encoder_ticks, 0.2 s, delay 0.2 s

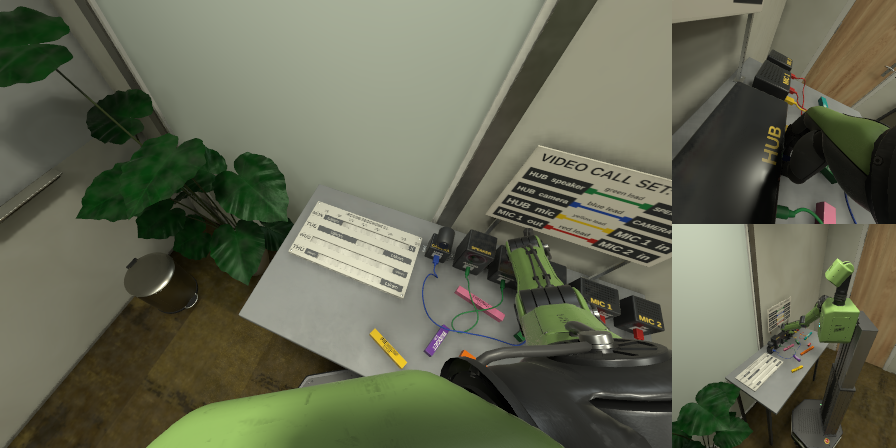R joints 18 35 32 -68 120, 317 -607 36, 9 -5 -99, -70 -71 -3, 10, tips 11 34 124, 23 58 125, 10 61 125, -10 44 55. Torso joints 932. Base. Head -9 57. Camera 115 -9 846, 54 -8 -84, -15 -99 0
2251,2449,2408,1279,3415,10,11,34,124,23,58,125,10,61,125,-10,44,55,932,0,0,2048,1951,2700

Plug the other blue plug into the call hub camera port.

2262,2448,2398,1287,3408,0,28,76,100,19,34,113,5,40,114,-10,44,55,932,0,0,2048,1952,2700
